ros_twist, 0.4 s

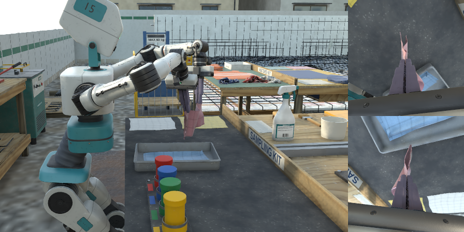R 459 -92 191, 22 35 -91, -88 48 -3, 2. L 543 56 194, -5 -19 -98, 82 -56 7, 2. Base. Camera 180 -1650 558, 14 96 -24, 99 -14 0

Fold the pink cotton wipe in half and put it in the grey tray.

right_twist: {linear: {x: -0.103, y: -0.049, z: 0.005}, angular: {x: -0.10, y: -0.10, z: -0.41}}
right_gripper: {position: 0.000}
left_twist: {linear: {x: -0.033, y: -0.091, z: 0.003}, angular: {x: -0.03, y: -0.12, z: -0.38}}
left_gripper: {position: 0.000}
cmd_vel: {linear: {x: 0.000, y: 0.000}, angular: {z: 0.000}}
